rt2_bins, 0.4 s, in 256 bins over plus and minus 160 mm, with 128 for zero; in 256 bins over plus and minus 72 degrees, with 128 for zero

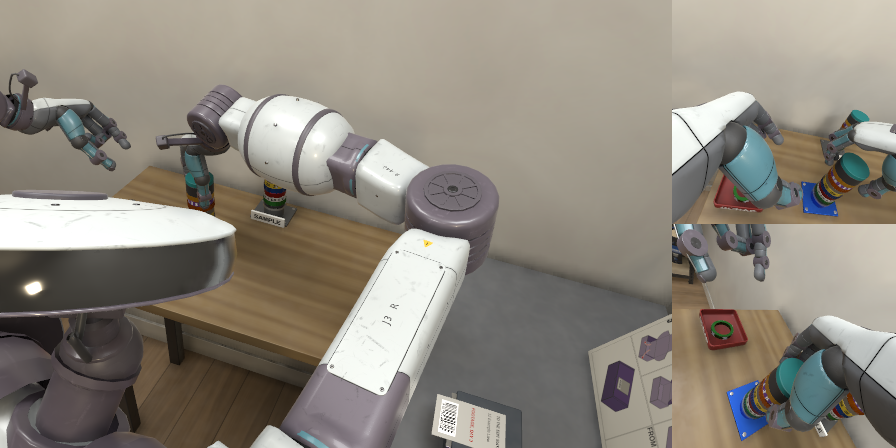R 650 361 165, 0 -2 -100, 54 84 -1, 62, tips 21 16 153, 30 99 155, 5 99 154. L 566 508 232, 36 -61 -71, -84 -54 4, 44, tips 22 -14 153, 21 -102 155, 8 -54 92. Camera 16 -301 792, 71 36 -61, 53 -84 12

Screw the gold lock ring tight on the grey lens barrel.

0 127 127 129 128 128 184 121 128 128 128 128 128 128 128 128 128 128 128 128 128 128 128 161 128 128 128 128 128 128 128 128 128
